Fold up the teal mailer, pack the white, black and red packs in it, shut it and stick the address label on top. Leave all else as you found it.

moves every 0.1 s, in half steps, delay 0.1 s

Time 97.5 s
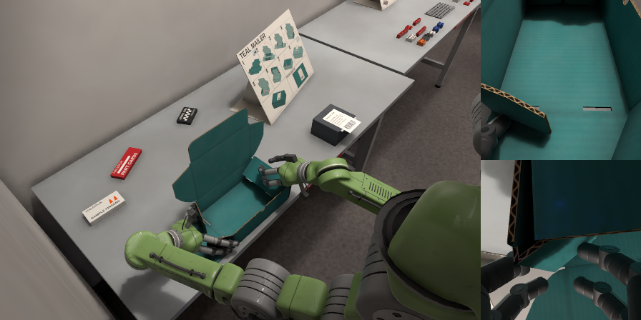C547 R517704428439552560427493432030t518477646i518523645m482520644r482479645e625685363 L474718383555559559571503430126t519589638i518412640m482441647r482578645e506663315

R481516519499498483500t500502499i500495498m500498499r500503499
R479520522495498478500t500503499i500493498m500496499r500504499
R483524520496498481500t500500499i500497500m500501501r500499501
R490528515499498487500t500499500m500502501r500498501
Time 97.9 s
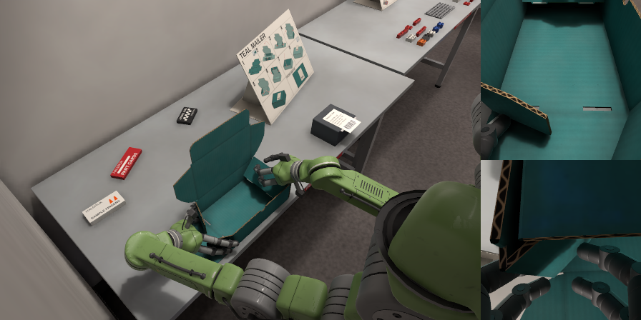C547 R513707431445560558428501430027t518479645i518522644m482518644r482482644e617685366 L473718383555559559571503430126t519589638i518413640m482441647r482578645e506663315

R499530509499500494500
R502530504t500504500i500494499m500497499r500503499
R502524504t500505500i500492499m500495499r500505499
R502518504t500505499i500491498m500494498r500506498
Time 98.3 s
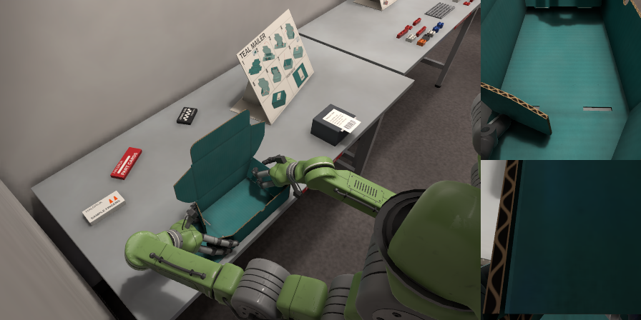C547 R512711432445561558428502430025t518481645i518522645m482517644r482482644e616685366 L473718383555559559571503430126t519589638i518413640m482441647r482578644e506663315

Rt500503499i500490498m500494499r500506499
R501502503500500500500t500503499i500490497m500495498r500506498 L501500503500500500500
Rt500503499i500489497m500495499r500506498
Rt500504499i500488497m500496499r500507498 L501502503i500499499
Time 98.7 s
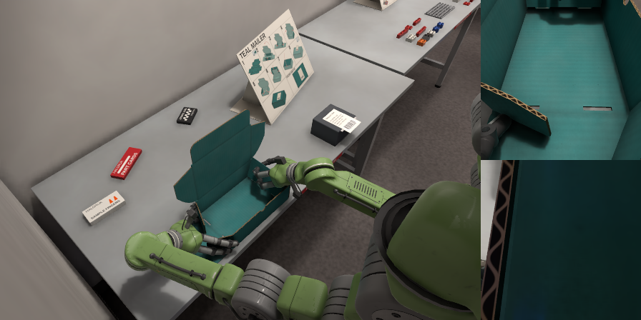C547 R512711432445561558428501430020t518484644i518520644m482510642r482484644e617685366 L473718384555558560572503430126t519589638i518414641m482442648r482578644e506663314

Rt500505499i500487497m500496499r500509497 Li500497497m500501500
Rt500505498i500486496m500496498r500510496 Li500495496r500493503
Rt500506498i500485495m500495498r500511496
Rt500507497i500484494m500494497r500512495 Li500499500m500503501r500495502
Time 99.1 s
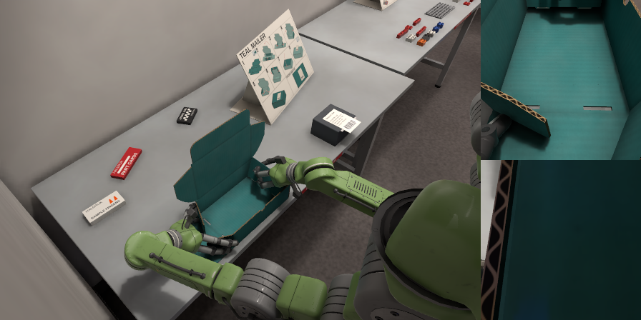C547 R512711432445561558428501430019t518484644i518519645m482509642r482485644e617685366 L473718384555559559572503430126t519589638i518410638m482441647r482577645e506663315

R503506499t500505498i500486495m500497499r500510496e501486498 L503506499498500499500i500502502e495488504
R506516502499500497500t500501500i500492498m500503501r500504499 L508516495497502498500
R506522502t500498500i500496499m500506502r500501500 L510522495495502497500
R507522500500500496500t500497501i500498500m500508503r500498501 L510522495495502497500
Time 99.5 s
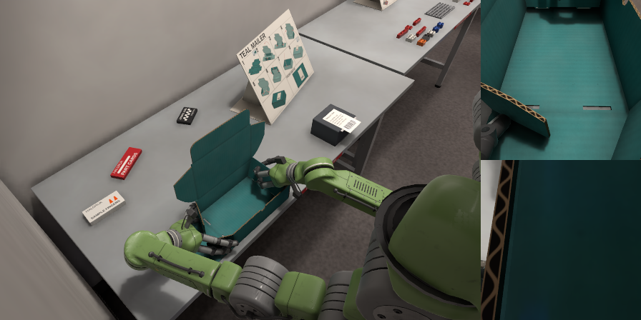C547 R513713432446561557428501431021t518483644i518520645m482512643r482485644e617683366 L474718383556559559571503430126t519589638i518411639m482439647r482576645e505661315

Rt500496501i500500501m500507502r500496501 Li500502501r500496502
R502510504t500496502i500500501m500508503r500494502 Li500504502
Ri500499501r500495502
hold
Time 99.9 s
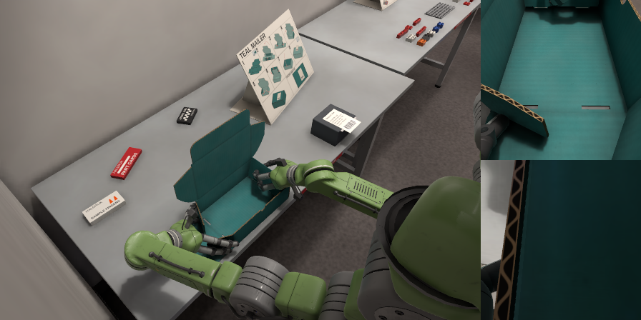C547 R513714432446562558428502431030t518479646i518524647m482521646r482479646e617683366 L474718383556559558571503430126t519589638i518411639m482439647r482576645e505661315

Rt500503501i500500501m500496501r500503501
R500506504t500504500i500499500r500504500
R501508506t500505500m500495500r500505500
Rt500505500i500498499m500494500r500505500
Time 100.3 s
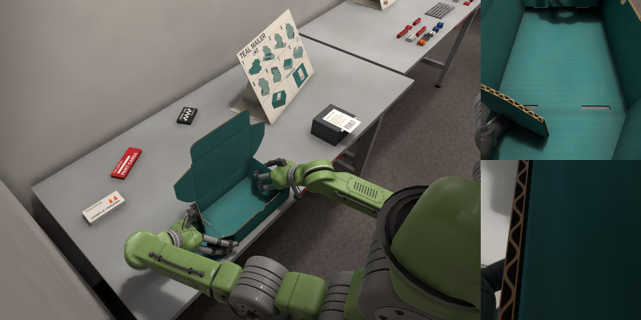C547 R513714432446562558428502431028t518483646i518526647m482517647r482483647e617683366 L474718383556559558571503430126t519589638i518411639m482439647r482576645e505661315

Rt500505500m500499499r500505500
Rt500505500i500498499m500499499r500505500
R501508503t500502500i500499500r500505500
R501510503m500498499r500501499
R501512503t500512494i500480494m500480492r500517492
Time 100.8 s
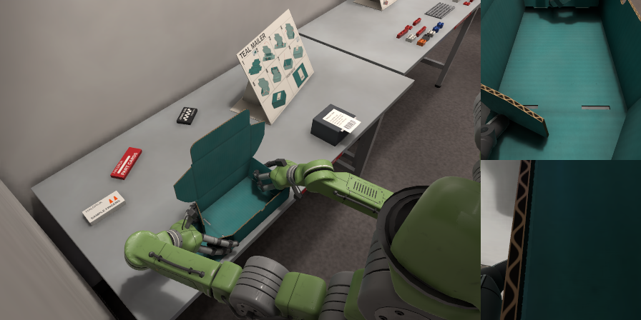C547 R513714432447562558428503431025t518487647i518527647m482517647r482487647e617683366 L474718383556559558571503430126t519589638i518411639m482439647r482576645e505661315

R501514503t500525486i500462483m500464480r500534479
R501516503t500533478i500451470m500454467r500544466
R501516503i500457473m500456468r500543467
R500516500i500463477m500458469r500542468
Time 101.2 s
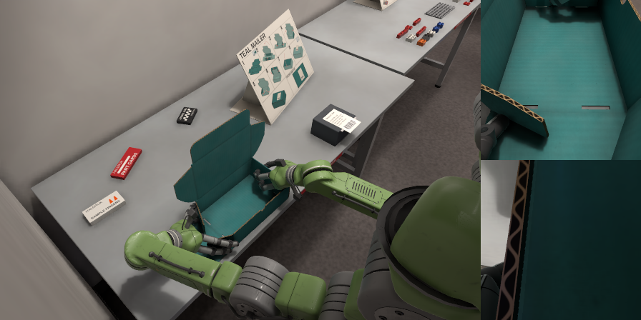C547 R513715433449563559427504432009t518491645i518516644m482512645r482491644e616683367 L474718383556559558571503430126t519589638i518411639m482439647r482576645e505661315

Rt501530481r500541470
Ri500465478
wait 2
R501516498t501527483i500468481m500461473r500538473
R501518498t501523487i500474486m500466479r500533479
R501522498t501520489i500478489m500470482r500529483
R501526498t501518491i500481491m500473485r500526486
R501530498t501517492i500480491m500475487r500525487
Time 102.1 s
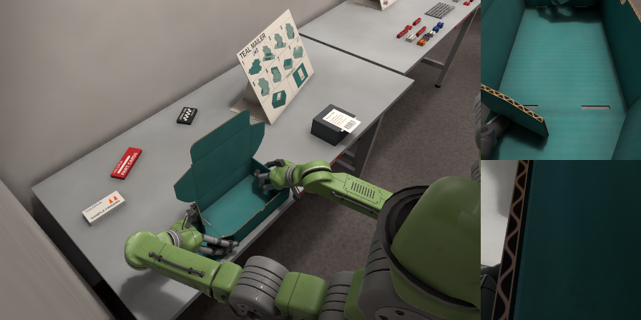C547 R513715433449563559427504432009t518491645i518516645m482512645r482491645e616683367 L474718383556559558571503430126t519589638i518411639m482439647r482576646e505661315

R500534500t501516493i500482492m500476488r500523488
R502538501t501515493i500483492m500478489
R502542501i500484492r500522489
Rt501514493i500485493m500479490r500521489
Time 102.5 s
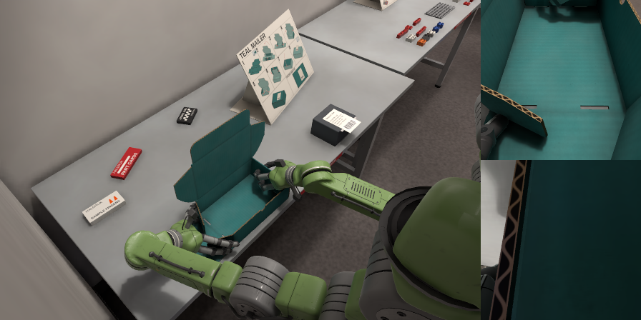C547 R513715432449563559427504432010t518490645i518516645m482512645r482490645e615683367 L474718383556559558571502429126t519589638i518410638m482438647r482575646e505661315

Rr500521490
R502542501
Rm500480490
Rt501512495i500488495m500482492r500519492
R502544501t501510495i500491496m500485493r500516493
R502546501t501509497i500493497m500488495r500513495
R502548501t501508497i500495498m500489496r500512495
R502548501t501507497i500497498m500491496r500511496
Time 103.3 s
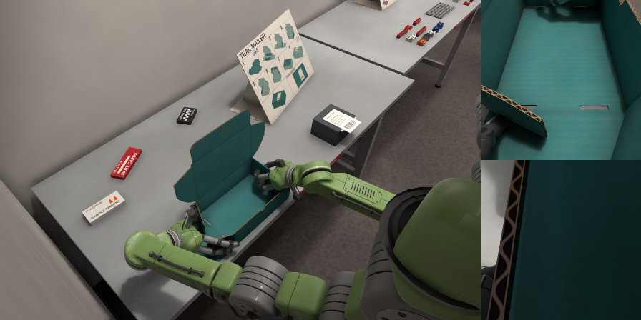C547 R513716432449563558427504432010t518489646i518515644m482511645r482489645e615683367 L474718383556559558571502429126t519589638i518410638m482438647r482575646e505661315

Ri500498499m500492497r500511496 Li500503502
Rt501507497i500499499m500493497r500510496 Li500505503
Ri500501500 Li500507505
Rt500507498m500494498r500510497 Li500509506
